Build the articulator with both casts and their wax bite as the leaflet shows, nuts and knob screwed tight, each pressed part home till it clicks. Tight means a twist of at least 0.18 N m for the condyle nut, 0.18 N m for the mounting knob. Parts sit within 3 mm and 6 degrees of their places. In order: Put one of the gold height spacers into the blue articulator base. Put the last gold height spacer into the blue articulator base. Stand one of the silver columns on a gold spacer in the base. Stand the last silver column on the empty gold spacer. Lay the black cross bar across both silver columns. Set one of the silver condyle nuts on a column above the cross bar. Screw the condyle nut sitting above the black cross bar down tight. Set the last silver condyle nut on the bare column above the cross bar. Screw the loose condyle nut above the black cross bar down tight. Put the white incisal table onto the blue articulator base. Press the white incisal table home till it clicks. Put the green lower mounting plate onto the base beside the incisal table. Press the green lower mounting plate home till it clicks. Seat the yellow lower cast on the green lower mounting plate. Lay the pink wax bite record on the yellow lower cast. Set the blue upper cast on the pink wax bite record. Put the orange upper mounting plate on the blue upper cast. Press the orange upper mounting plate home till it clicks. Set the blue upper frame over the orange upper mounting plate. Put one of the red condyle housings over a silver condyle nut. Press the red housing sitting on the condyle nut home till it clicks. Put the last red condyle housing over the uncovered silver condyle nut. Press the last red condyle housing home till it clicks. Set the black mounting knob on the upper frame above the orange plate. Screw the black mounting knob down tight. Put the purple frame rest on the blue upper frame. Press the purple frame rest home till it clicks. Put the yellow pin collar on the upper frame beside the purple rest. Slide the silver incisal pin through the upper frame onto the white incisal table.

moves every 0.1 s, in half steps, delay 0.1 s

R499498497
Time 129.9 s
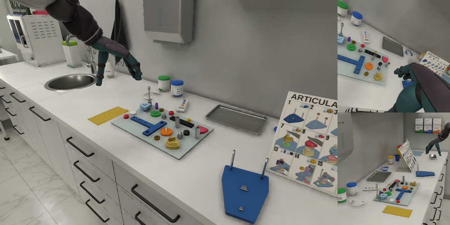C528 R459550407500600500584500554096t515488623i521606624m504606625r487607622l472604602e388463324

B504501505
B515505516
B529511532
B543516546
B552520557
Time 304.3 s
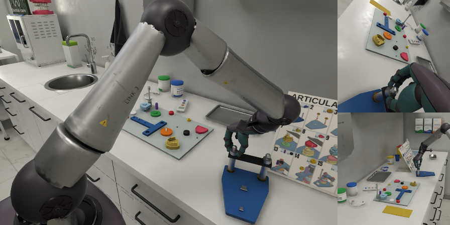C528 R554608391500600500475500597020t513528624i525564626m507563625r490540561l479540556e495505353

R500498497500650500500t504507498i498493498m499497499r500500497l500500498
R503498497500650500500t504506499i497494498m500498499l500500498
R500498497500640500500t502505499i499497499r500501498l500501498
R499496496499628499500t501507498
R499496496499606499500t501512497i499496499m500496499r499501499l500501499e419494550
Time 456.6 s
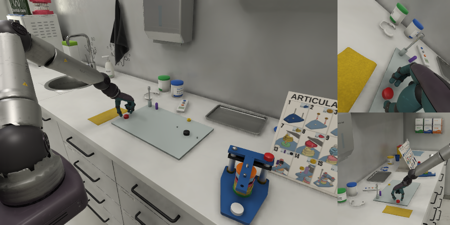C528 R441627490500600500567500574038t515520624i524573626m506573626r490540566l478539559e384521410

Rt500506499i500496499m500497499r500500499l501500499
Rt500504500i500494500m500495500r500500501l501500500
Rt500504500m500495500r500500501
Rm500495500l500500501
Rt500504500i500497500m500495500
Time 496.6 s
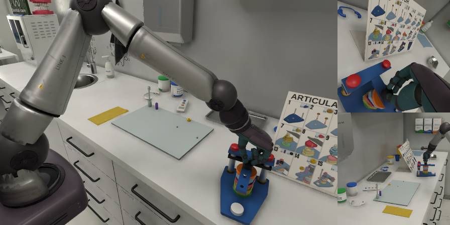C528 R558598369499600500600501492005t515536625i524557625m506556625r490540566l479539559e456504386

R497506503499602499500t503505499m500502502
R497508500500620497500
R497508500499636499500t502505499
R499508501499648499500i499498499
R499508501499626499500
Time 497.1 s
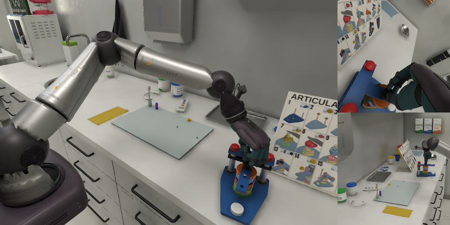C528 R557598369499600500566501424004t516537625i524556626m506557625r490540566l479539559e455537415

R499508499499586499500
R497508497499544499500t501504499
Ri500498499m500500501
hold
hold
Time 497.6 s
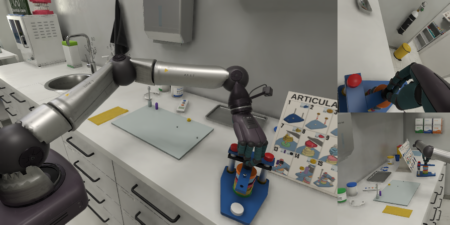C528 R557598369500600499526499403004t516538625i524556625m506557626r490540566l479539559e461546415

Rt500503498i500502500m501501500
R499498499t500501499i500504501m501502501e501506501
R499490499501494499500t500500499
R501486499501460499500m500502500
R500486497501418499500t499498500m500502500
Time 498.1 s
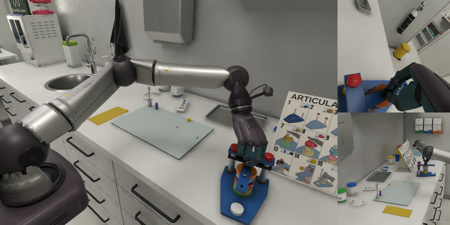C528 R557598369499600499529500404005t516538623i524558625m507559626r490540566l479539559e460545415

R499486499501386499500t499497501m499500499e437390489
R497490497501370499500e445354456
R497492497500366497500e466328410
R497494497500366497500t500501500i500499500e491314358
R497494497500370497500t500505499i500497499m500497499
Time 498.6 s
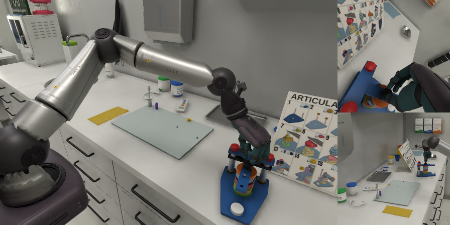C528 R557596369498600500589502455008t515535624i524558626m506559625r490540566l479539559e452518405

R497492497500374497500t500501500i500499500m501500500
R499490499500376494500t500505498i500497499m500498499
R500486500502376493500t500499500i500500501m500499500e544430308
R503486500503370495500t500503499i500498499m500498499e555470342
R503488500503366495500t500507498i499497499m500496499r500500497l500500498e567504376
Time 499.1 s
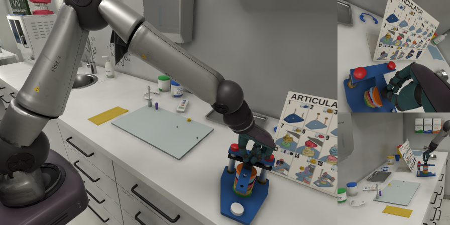C528 R557597369498600499596502528002t515539623i524556625m506557625r490540566l479539559e458498374

R503494500504362496500t501512496i499494498m499495498l501500497e578528401
R501498499506360498500r500500497
R500500497504358499500t500493503i501503501m500503502r500500502l500500502
R498502494506358500500t500493503r500500502l500500502
R498502494504358502500
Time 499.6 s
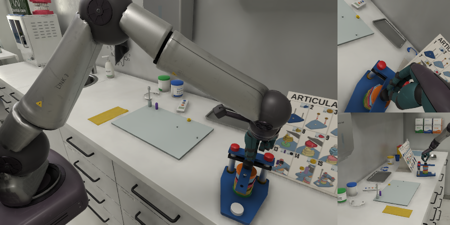C528 R558597370501600499526501596000t515540624i524555625m506556625r490540565l479539559e476506353

R496502493504360502500i500501500r500500501l500500501e592606477
R496508493501390501500
R496516493501432501500
R496518496501500501500
R495512497500566500500
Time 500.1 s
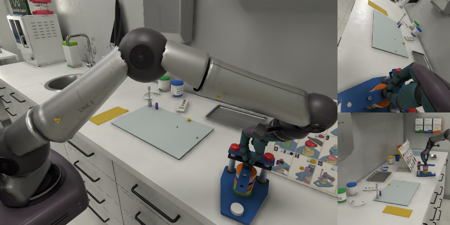C528 R558598369500600500463500593003t515538625i524556625m506556625r490540566l479539560e487519350

R496508496499616501500
R496508496499642501500
R496508496499654501500t500500499i500501501e404408540
R496508496500658500500e402418555
R497506497500656500500i500502501
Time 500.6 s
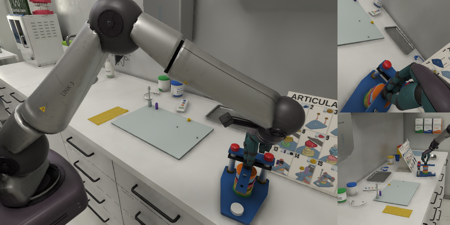C528 R558598369500600500545500589003t514536624i524554625m506556625r490540566l479539560e473504355

R496506496500648500500
R496506496500634500500t501501500i500504502
R496506496500618500500t502502500i500505502
R497506497499602499500t501501500m501501501
R499506496499592499500i501506501e459540638
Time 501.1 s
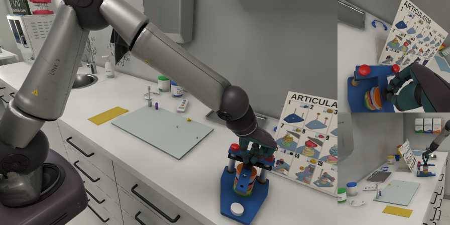C528 R557598370499600500597501524002t515538624i523554625m506556625r490540566l479539560e459498371

R499506496499586499500
R499506496499584499500i502506501
R497506497499584499500i502506502
R497506497499590499500
R497506497499604499500i501506502e486662649
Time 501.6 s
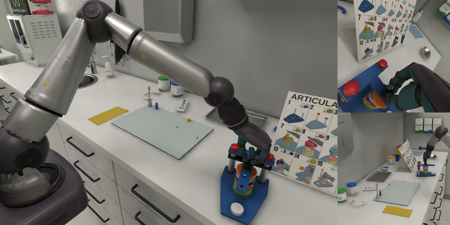C528 R558598369500600500595500469003t515538624i524555625m507556625r490540566l479539560e453513399

R497508497500622500500m499501501
R497508497499638499500
R497508497499648499500e561668545
R497508497497624500500i502507502
R497508497497582500500
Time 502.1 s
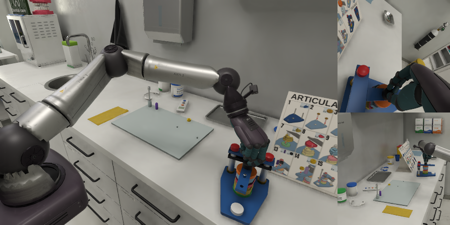C528 R558598369500600500541500409004t515538624i523556625m506557625r490540566l479539560e458543416

hold
hold
hold
R499508496
Rt500498500i501508502m500503500
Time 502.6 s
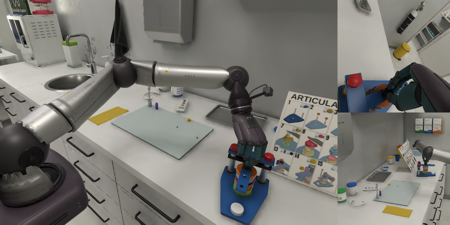C528 R557598370500600499525499403004t515537624i524557625m506557625r490540566l479539560e461547415

R499502496i501509502
R498492494501500499500
R499486493501472499500m500501500
R500486494501430499500i500507501m500499500
R500486497501394499500i499496499e438404499
R496490498501372499500i499494499e442368471
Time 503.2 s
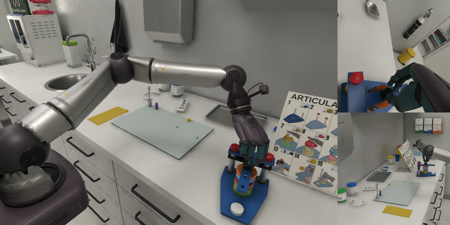C528 R558597369499600500550500413011t515536624i524564627m506559625r490540566l479539560e456540415

R497492497500368497500i499494499
R496494496500368497500i500496499m500498500
R497494497500372497500t500502500i500497499m500498499
R497494497500374497500t500506498i499495498m500496498r500500499l500500499
R499490499500376497500t500502499i500498499m500499499r499500500l501500500e535372287
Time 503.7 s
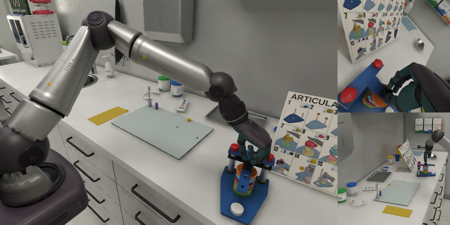C528 R557597369498600500596502474005t515537624i524557625m506557625r490540566l479539560e453514401

R500488500500374494500t500505498i499497499m500497499r500500499l500500499e543416301
R501486501502372493500t501508497i499496499m500495498r500500497l501500497e549458333
R504488502503368495500t501510497i499495499e562492365
R503492500504364496500t501507498r500500497l501501497e574518394
R501496499506360498500t499493502i501503501m500504502r500500503l500500503e586542416
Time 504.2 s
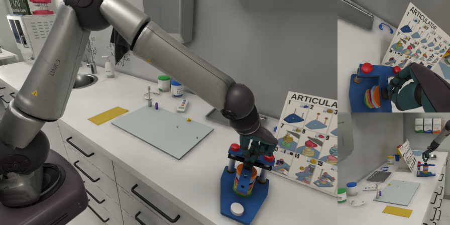C528 R557596369499600498578502562000t516544622i523553624m506552623r490540562l479539556e464498363

R500500497506360498500t499493503r500501503l500500503
R499502496504360499500
R498502494503360500500r500500501l500500501
R498502494501360501500
R496506493503376503500
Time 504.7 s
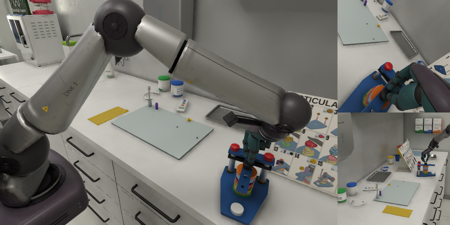C528 R558597370501600499506501600004t515537625i524556625m506556625r490541565l479539559e478508353

R496514493503414503500
R495518494501470501500e527536500
R495514497501540501500e483476507
R495508497500596500500e445432514
R496508496499632501500e422410521
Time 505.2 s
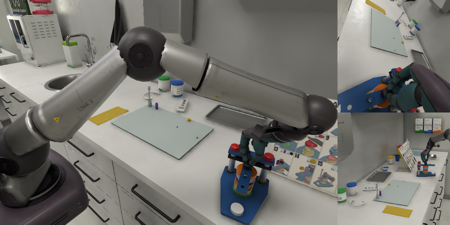C528 R558598369501600501480500598004t514536625i523555625m506556625r490540566l479539559e485516351

R497508497499648501500e409406533
R497508497500654500500t502502499i500502501e404414545
R497506497500656500500
R497506497500652500500
R497506497500642500500i501504502m500501501
